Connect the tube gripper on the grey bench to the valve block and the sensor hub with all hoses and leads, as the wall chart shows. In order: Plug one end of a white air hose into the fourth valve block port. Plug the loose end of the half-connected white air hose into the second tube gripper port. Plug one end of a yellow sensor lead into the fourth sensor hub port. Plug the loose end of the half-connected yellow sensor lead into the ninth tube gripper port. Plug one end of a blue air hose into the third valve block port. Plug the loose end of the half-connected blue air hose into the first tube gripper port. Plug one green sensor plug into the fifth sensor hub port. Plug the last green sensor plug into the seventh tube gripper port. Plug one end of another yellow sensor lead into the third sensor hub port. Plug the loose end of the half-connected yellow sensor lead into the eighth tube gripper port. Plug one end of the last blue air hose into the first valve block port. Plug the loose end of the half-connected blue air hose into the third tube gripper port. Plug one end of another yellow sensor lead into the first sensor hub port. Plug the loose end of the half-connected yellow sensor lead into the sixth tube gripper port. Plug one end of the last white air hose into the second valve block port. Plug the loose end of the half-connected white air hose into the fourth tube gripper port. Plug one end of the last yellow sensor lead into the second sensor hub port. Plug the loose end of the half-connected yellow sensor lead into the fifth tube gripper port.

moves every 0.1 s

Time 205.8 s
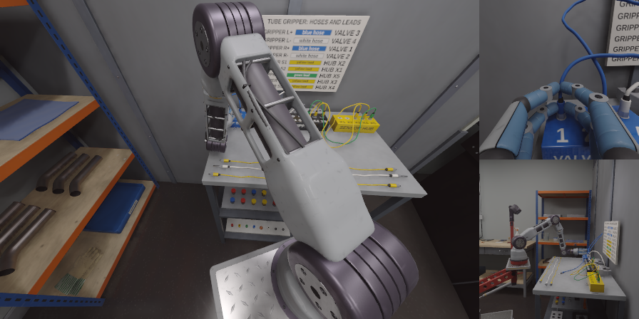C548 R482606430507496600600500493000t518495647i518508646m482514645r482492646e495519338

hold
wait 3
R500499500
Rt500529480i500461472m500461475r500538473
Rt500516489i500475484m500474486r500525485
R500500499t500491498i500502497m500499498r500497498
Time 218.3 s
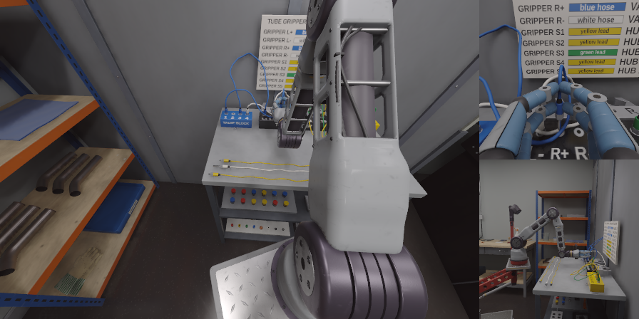C548 R550597425507497600600499493000t518493647i518507647m482511646r482489645e545506341

R500509500
R500511500
R500511500
Rt501528482i500461472m500471480r500529481
Rt501529481i500460470m500469479r500530479
Rt501530480i500458468m500468477r500532478
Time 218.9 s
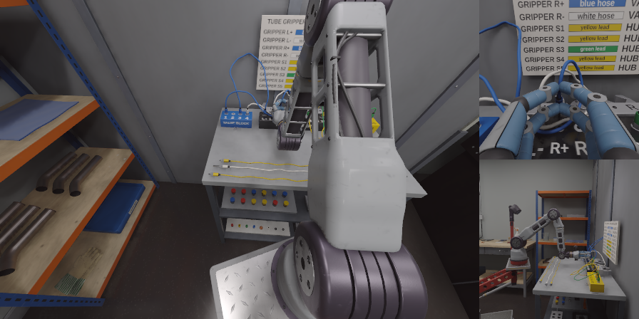C548 R550599425507497600600499493000t518494647i518507647m482504643r482495643e545509343

hold
R500503501
R500508501
R500513501
R500516501
R500519502
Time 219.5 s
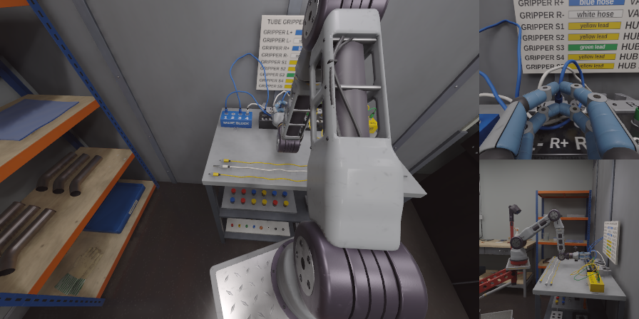C548 R550602425507496600600499493000t519495646i518507647m482505643r482495643e545511345

R500520503t500529482i500460471m500469479r500530480
R500520504t499526484i500463474m500471481r500528482
R500520505t498525484
R500518506i500462473
R500515507t497526483i500461472m500470479r500530480
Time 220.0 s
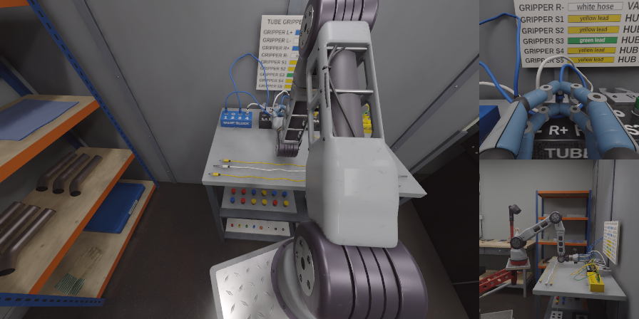C548 R550607424507495600600499493000t521496645i518507646m482505643r482495643e545516348

Rt497522487i500466478m500475484r500525485
R499507506t497521488i500467479m500476485r500524486
R499502506t497522487i500466478m500475485r500525485
R500499506t497521487i500467479m500476485r500524485
R500497506t497517491i500472484m500481490r500519490
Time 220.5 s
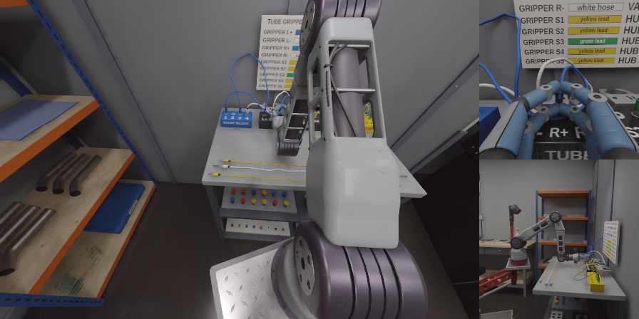C548 R550605424507496600600499493000t521495646i518508647m482505643r482495643e545514347

R500498506t498514493i500476487m500485493r500514493
Rt498511495i500480491m500490496r500510496
Rt497510496i500483492m500492497r500508497
Rt497511495i500481491m500491496r500510496
R500503504t497512494i500479489m500489495r500511495
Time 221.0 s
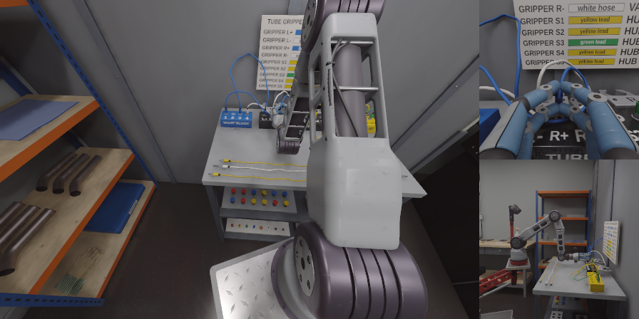C548 R550604424507497600600499493000t521495646i518508647m482505643r482494643e545513346

R500501503t497513493i500478488m500488494r500513494
R500498502t497514493i500477488m500487494r500514494
R500493501i500475487m500485493r500515493
R500487500t497515492i500474486m500484492r500516492
R500481500t497516491i500473485m500483491r500517491
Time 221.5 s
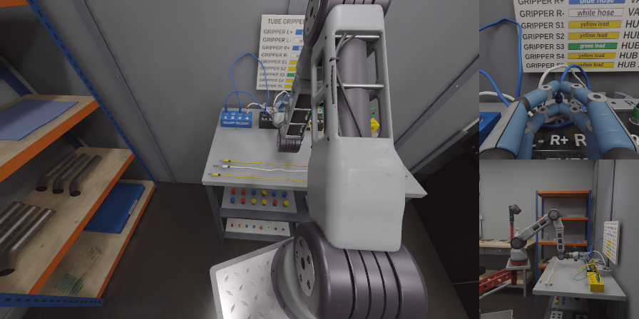C548 R550600423507498600600499493000t520494647i518508647m482504643r482494644e545510343

R500477501t498513493i500478489m500488495r500513495
R500476501t498514493i500477488m500487494r500514494
R500478500t498515492
R500483500i500476487m500486493
R500489500r500514493
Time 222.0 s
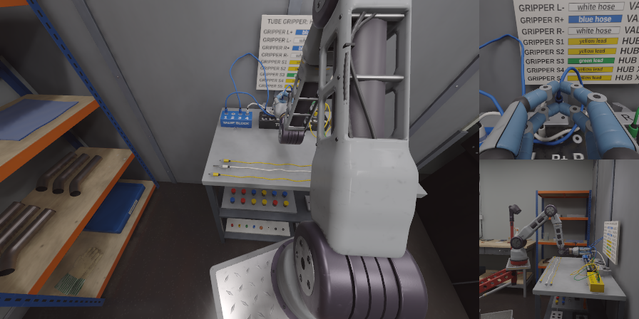C548 R550590424507497600600499493000t520494647i518508647m482505644r482494644e544501336

R500494500
hold
hold
hold
R500498490499500500500
R502495478496500499500
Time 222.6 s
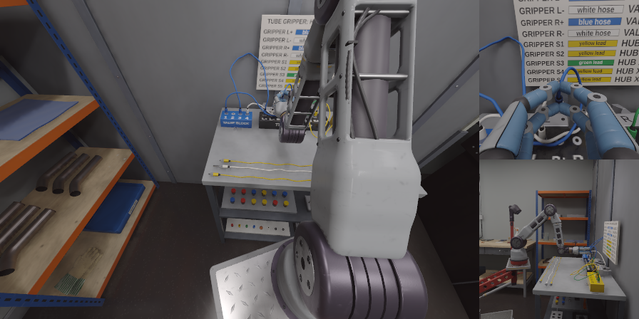C548 R550589422507498600600499493000t520494647i518508647m482505644r482494644e544499334

R508491462490501497500
R514491453484501494500t498517492i500474486m500484492r500516492
R519491453479499490500
R523495459476498486500t498520489i500470482m500480488r500520488
R525499466475497484500t498522486i500466478m500476485r500525485
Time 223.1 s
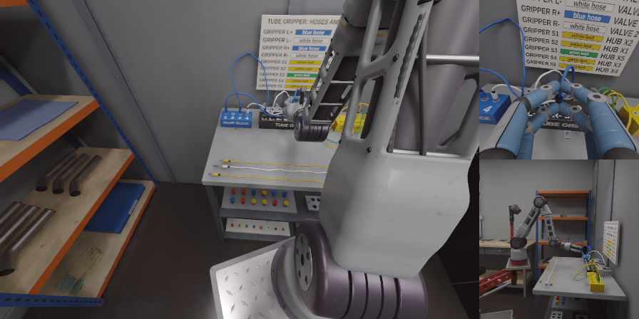C548 R557586401508525596599484496000t520495647i518508648m482505644r482494644e548481309

R525502471475496484500t498525484i500462474m500472482r500528482
R525503476475495484500t498522486i500465478m500475485r500524485
R524504478475494484500t498523486i500465477r500525485
R522506482475493484500t498524485i500464476m500474483r500526484
R522507484474492484500i500463475m500473483r500527483
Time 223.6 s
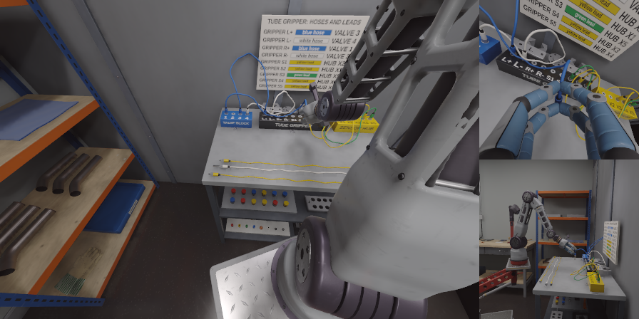C548 R570589388511561578589459518000t520495646i518508647m482505644r482495644e548472288

R521509487474492485500t498525484i500462474m500472481r500528482
R521510488474492486500t498526483i500461473m500471480r500529481
R519512490474491487500t498527483i500461472m500470480r500530480
R519512490474491488500t498527482i500460471m500469479r500531479
R518513492474491488500t498528481i500459469m500468477r500532478
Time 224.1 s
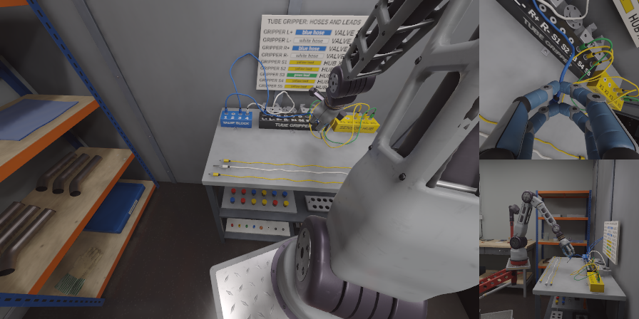C548 R580595381519586547573455552000t520495647i518507647m482504644r482495643e549472289

R517514493473491489500t498529480m500467476r500533477
R515516494473491490500i500458467m500466475r500533476
R514519495473491491500t498529480
R513521496472491491500
R512524497472492492500
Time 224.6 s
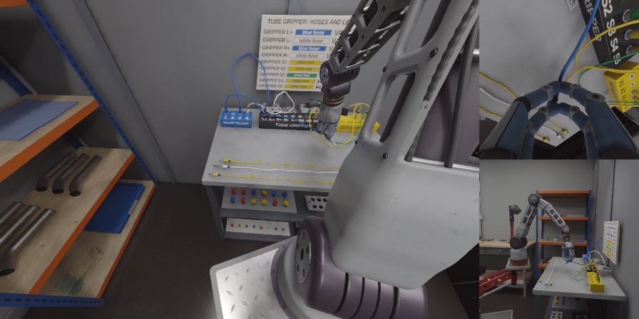C548 R588604376530595507555476580000t520496646i518506647m482504644r482495643e552479305

R509524498475493493500
R507524499480494495500
R504523499486496497500t498527482i500461471m500469478r500531479
R503521499492499499500t498521487i500468479m500476485r500524486
R501517499t498515492i500476487m500484492r500515493
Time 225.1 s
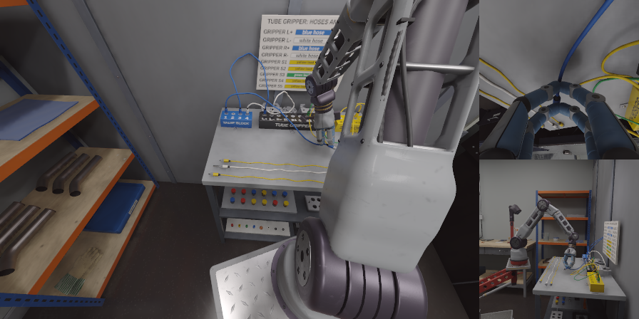C548 R592615375538591480547500588000t520496646i518506647m482505644r482495643e554490323

R500513500t498514493i500478488m500486493r500514494
R500510500r500514493
R500507501
R500504500i500476487m500484492r500516492
Rt498515492i500475486r500517491
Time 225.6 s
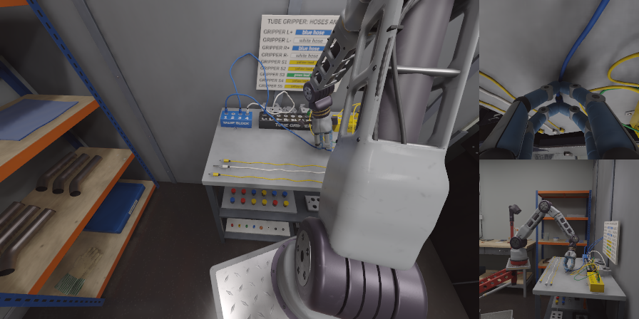C548 R592620375538590480547500588000t520496646i518507647m482505644r482494644e555493326

Rt498516492m500483491
Rt498516491i500474485m500482490r500518490
Rt498517491i500473484m500481490r500519490
hold
Rt498510494i500481489m500488494r500512494
